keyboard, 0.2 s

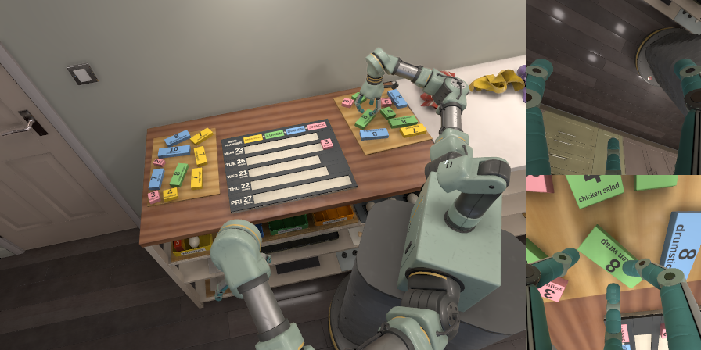R 353 974 1071, -1 100 0, -48 0 -88, 47, tips 0 -52 146, 18 11 146, -19 11 147. L -97 752 245, 0 100 0, 40 0 92, 142, tips 0 82 147, 71 -41 147, -71 -41 147. Base. Camera 1041, -8 79 61, 99 10 0

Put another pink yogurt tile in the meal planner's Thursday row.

R> d42 f5 w30 q10 x1
